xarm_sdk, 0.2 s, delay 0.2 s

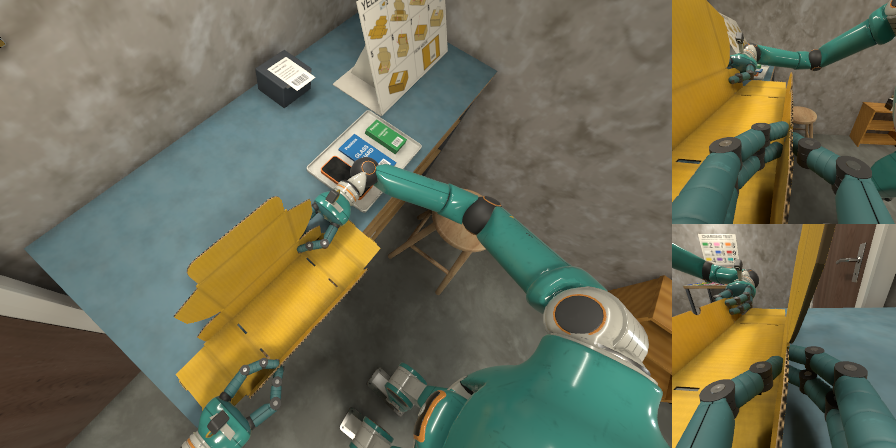R 550 -109 896, 3 98 -19, 100 -2 5, 0, tips 0 -8 145, 12 9 146, -12 4 146. L 422 111 899, -3 -98 -20, -100 3 3, 0, tips 0 9 144, 12 -3 145, -12 -7 145. Base. Camera 385 80 1552, 19 -39 -90, -78 -62 11
right.set_servo_cartesian([550.3, -108.7, 896.5, 164.7, -78.8, 103.9])
right.set_gripper_position(0)
right.move_thumb(0.0, -7.7, 144.6)
right.move_index(11.5, 9.0, 145.6)
right.move_middle(-11.5, 4.2, 146.3)
left.set_servo_cartesian([421.7, 111.0, 899.5, 171.4, -78.4, -83.2])
left.set_gripper_position(0)
left.move_thumb(0.0, 9.3, 144.1)
left.move_index(11.5, -2.7, 145.4)
left.move_middle(-11.5, -7.0, 145.4)
base.move(0.0, 0.0, 0.0)

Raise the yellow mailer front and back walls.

right.set_servo_cartesian([534.0, -106.3, 892.6, 119.1, -66.6, 147.8])
right.move_thumb(0.0, 13.4, 132.5)
right.move_index(11.5, -13.0, 135.2)
right.move_middle(-11.5, -10.9, 138.0)
left.set_servo_cartesian([437.9, 109.8, 896.0, 125.8, -69.5, -39.1])
left.move_thumb(0.0, -12.2, 131.7)
left.move_index(11.5, 11.8, 137.6)
left.move_middle(-11.5, 11.3, 135.9)
base.move(-0.2, 0.0, 0.0)
